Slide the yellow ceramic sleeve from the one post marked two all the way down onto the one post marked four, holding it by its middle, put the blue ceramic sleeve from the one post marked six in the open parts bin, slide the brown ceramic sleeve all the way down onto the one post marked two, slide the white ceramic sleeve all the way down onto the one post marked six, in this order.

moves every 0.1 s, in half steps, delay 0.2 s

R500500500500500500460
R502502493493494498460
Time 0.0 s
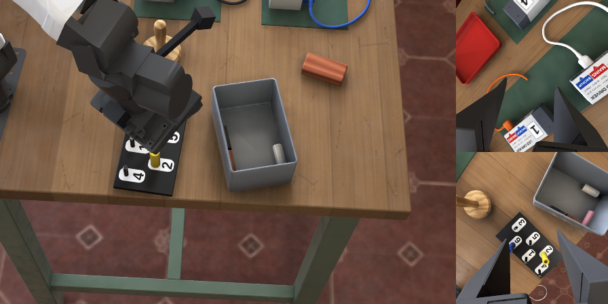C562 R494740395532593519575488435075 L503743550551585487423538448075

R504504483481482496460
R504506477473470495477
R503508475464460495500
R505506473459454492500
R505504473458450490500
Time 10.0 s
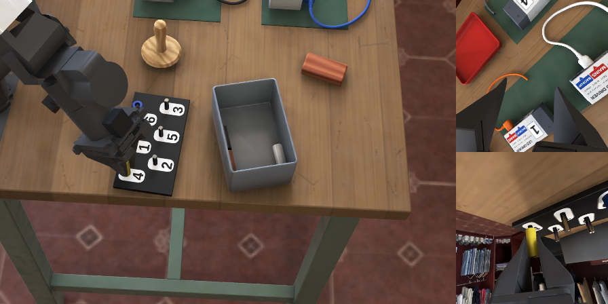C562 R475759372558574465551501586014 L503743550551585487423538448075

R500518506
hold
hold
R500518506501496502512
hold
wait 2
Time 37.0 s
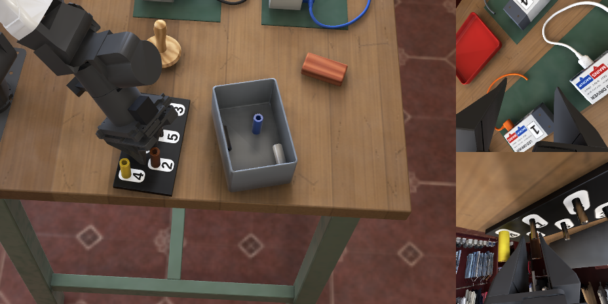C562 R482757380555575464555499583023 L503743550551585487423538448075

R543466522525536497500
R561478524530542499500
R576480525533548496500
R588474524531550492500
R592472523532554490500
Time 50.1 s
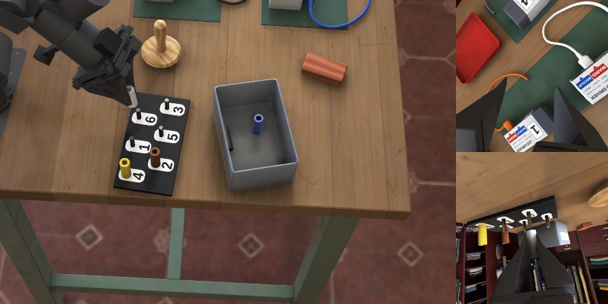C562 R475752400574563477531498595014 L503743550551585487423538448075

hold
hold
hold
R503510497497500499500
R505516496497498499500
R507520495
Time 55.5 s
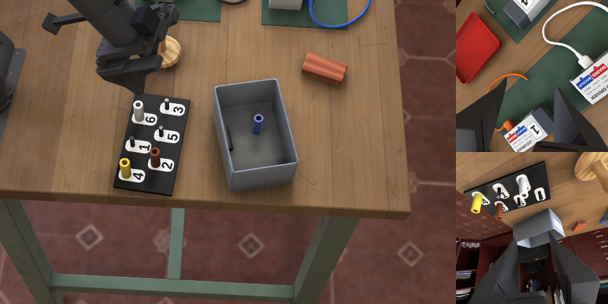C562 R482735399559579486525499597050 L503743550551585487423538448075

hold
hold
hold
hold
hold
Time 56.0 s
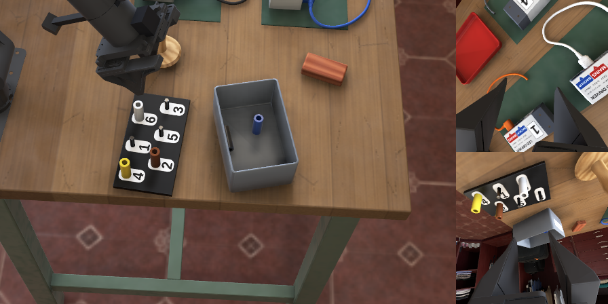C562 R482735398559579486525499597050 L503743550551585487423538448075

done
